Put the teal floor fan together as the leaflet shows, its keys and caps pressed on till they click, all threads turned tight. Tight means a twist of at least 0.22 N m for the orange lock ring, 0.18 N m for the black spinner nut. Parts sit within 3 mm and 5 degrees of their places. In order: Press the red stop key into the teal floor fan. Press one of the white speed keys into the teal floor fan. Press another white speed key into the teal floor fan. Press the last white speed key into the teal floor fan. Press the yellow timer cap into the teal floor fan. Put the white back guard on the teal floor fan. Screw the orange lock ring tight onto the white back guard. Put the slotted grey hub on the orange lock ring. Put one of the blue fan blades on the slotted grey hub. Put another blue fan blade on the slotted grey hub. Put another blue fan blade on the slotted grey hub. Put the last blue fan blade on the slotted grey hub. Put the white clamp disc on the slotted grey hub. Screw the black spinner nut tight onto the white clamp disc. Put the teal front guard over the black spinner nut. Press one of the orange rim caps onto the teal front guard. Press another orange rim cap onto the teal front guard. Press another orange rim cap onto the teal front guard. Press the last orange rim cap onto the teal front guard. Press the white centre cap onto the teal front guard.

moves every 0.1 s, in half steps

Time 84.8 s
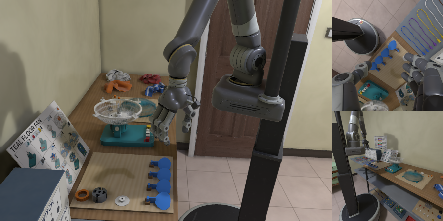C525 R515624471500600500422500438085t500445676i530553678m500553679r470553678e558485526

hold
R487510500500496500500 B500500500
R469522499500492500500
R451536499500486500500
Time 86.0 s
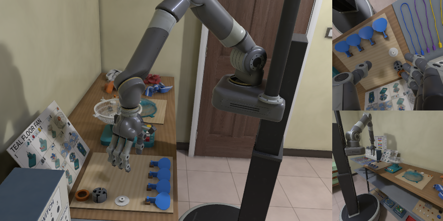C525 R474654470501600501452501412085t500445676i530553678m500553679r470553678e521513519

R406566497499472503500
R406566497499474503500
R406566497499474503500
R405566495498474501500
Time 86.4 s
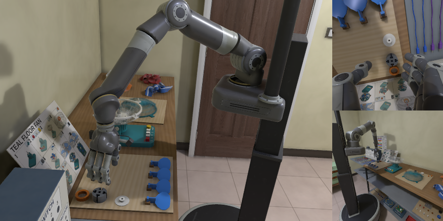C525 R453669470501600501472501404085t500445676i530553678m500553679r470553678e508534518

R407566495496474502500
R418558498497476503500
R433546498499480503500
R450534497499486503500
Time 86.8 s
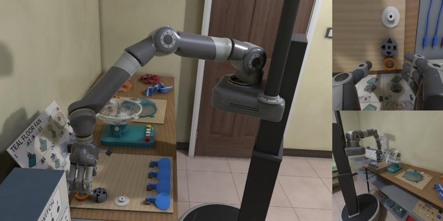C525 R435682469502600500489500401085t500445676i530553678m500553679r470553678e501558517

R466524498499490503500
R484510499
hold
R499498498
